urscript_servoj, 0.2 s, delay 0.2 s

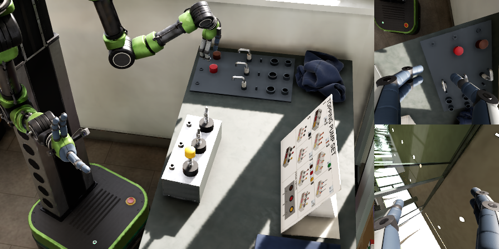R joints 21 -18 142 3 -30 -3, 490 -374 533, 68 -24 69, -65 24 72, 126, tips 0 -75 146, 12 74 147, -12 74 147. L joints 39 2 119 -30 -93 -137, 364 519 182, 0 -1 -100, -1 100 -1, 52, tips 0 35 145, 12 -34 146, -12 -34 146. Torso joints 695. Base. Camera 1275 -983 1551, -40 58 -71, 84 55 -3
servoj([0.3727, -0.3080, 2.4736, 0.0528, -0.5249, -0.0478]) # right
rq_move(0) # right
set_thumb([0.000, -0.075, 0.146]) # right
set_index([0.012, 0.074, 0.147]) # right
set_middle([-0.012, 0.074, 0.147]) # right
servoj([0.6781, 0.0367, 2.0707, -0.5261, -1.6270, -2.3997]) # left
rq_move(149) # left
set_thumb([0.000, 0.035, 0.145]) # left
set_index([0.012, -0.034, 0.146]) # left
set_middle([-0.012, -0.034, 0.146]) # left
set_torso([0.695])
set_base([0.000, 0.000, 0.0000])

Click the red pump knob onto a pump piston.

servoj([0.3721, -0.3074, 2.4727, 0.0503, -0.5248, -0.0452]) # right
servoj([0.8666, 0.0737, 1.7910, -0.5342, -1.4049, -2.2836]) # left
set_thumb([0.000, 0.036, 0.145]) # left
set_base([0.000, 0.000, 0.0001])
